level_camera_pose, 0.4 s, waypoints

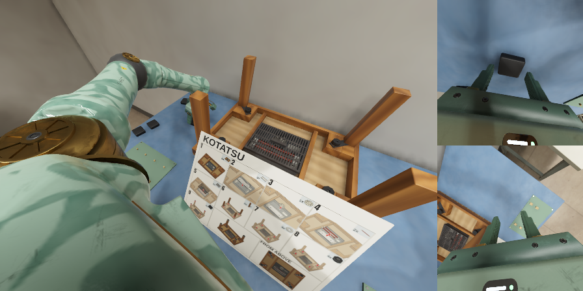R 582 190 -79, 18 98 10, 22 6 -97, 45. L -136 511 627, -26 95 15, -50 0 -86, 66. Base. Head 48 50. Camera 546, 0 77 64, 100 0 0
R645547230518598510522506403045 L466628407474595515450500414066 B500500500 E500500

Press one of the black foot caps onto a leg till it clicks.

L466633407474595515449500414066
